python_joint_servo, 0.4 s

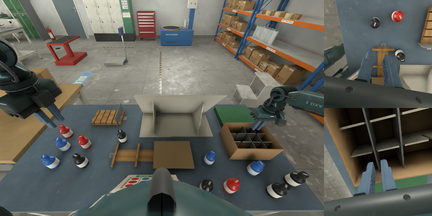R joints 85 62 -106 70 -86 70 8, 493 -480 98, 0 -1 -100, 1 100 -1, 13. L joints 126 76 -115 120 -77 95 -60, 362 336 299, 0 0 -100, 98 -22 0, 20. Torso joints 453. Base. Head 0 43. Camera 112 0 586, 73 0 -68, 0 -100 0
right.servo_j([1.484, 1.081, -1.857, 1.220, -1.495, 1.220, 0.144])
right.gripper.move(0.013)
left.servo_j([2.203, 1.323, -1.999, 2.099, -1.353, 1.660, -1.041])
left.gripper.move(0.020)
torso.move(0.453)
base.move(0.000, 0.000, 0.000)
head.move(-0.001, 0.749)

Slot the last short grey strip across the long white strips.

right.servo_j([1.595, 1.161, -1.823, 1.360, -1.517, 1.351, 0.126])
left.servo_j([1.971, 1.029, -2.057, 1.839, -1.411, 1.385, -1.632])
head.move(0.001, 0.749)
